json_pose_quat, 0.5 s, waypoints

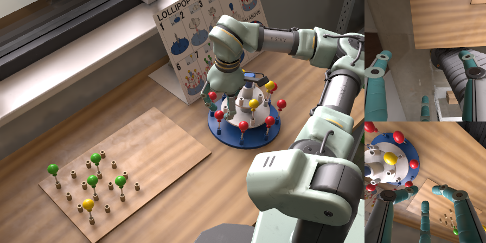R 265 -536 944, 0 0 -100, 44 90 -1, 34, tips 0 -25 146, 21 12 146, -21 13 146. L 415 180 1102, 0 0 -100, 0 -100 0, 142, tips 0 82 147, 71 -41 147, -71 -41 147. Base. Camera 87 348 1887, 21 -64 -74, -95 -31 0
{"right": {"position": [0.265, -0.536, 0.944], "rotation": [0.001, -0.225, -0.974, 0.003], "gripper": 0.034, "thumb": [0.000, -0.025, 0.146], "index": [0.021, 0.012, 0.146], "middle": [-0.021, 0.013, 0.146]}, "left": {"position": [0.415, 0.180, 1.102], "rotation": [0.001, -1.000, 0.000, 0.001], "gripper": 0.142, "thumb": [0.000, 0.082, 0.147], "index": [0.071, -0.041, 0.147], "middle": [-0.071, -0.041, 0.147]}, "base": [0.000, 0.000, 0.000]}

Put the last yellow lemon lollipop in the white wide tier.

{"right": {"position": [0.398, -0.364, 0.923], "rotation": [0.000, -0.158, -0.987, 0.001], "index": [0.022, 0.013, 0.146]}, "left": {"position": [0.415, 0.180, 1.103], "rotation": [0.000, -1.000, 0.000, 0.001]}}
